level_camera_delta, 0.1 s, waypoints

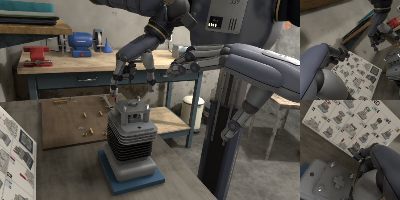R -30 185 541, 0 100 -2, -91 -1 -40, 59, tips 14 -4 124, 15 97 125, 6 43 74, -10 40 66, -21 39 60. L 90 120 319, -51 76 40, 60 65 -47, 96, tips 15 12 123, 21 -106 124, 4 -107 125, -13 -107 121, -28 -103 103. Base. Camera 1286, 3 36 93, 100 -7 0

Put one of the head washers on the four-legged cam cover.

R500500500500500500510t501493499i500509499m500501499r500500500l500500500 L500500500500500500500t500499501i500500500m500501500l500498500 B500500500
